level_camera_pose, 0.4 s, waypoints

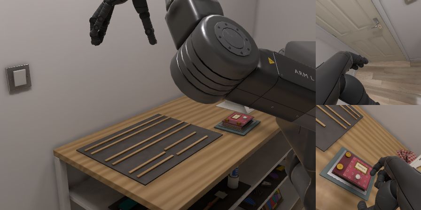R 463 494 1410, 3 100 -7, -79 6 61, 40, tips 15 9 115, 15 85 116, 6 44 74, -10 41 66, -22 39 59. L -69 115 715, 0 100 0, 100 0 -9, 96, tips 15 12 123, 21 -106 124, 4 -106 125, -13 -107 122, -28 -104 102. Base. Camera 646, 0 35 94, 100 0 0
R616623602503600493421506561040t500500500i500500500m500500500r500500500l500500500 L483529429500600500600500491096t500500500i500500500m500500500r500500500l500500500 B500500500

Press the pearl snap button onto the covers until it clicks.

done
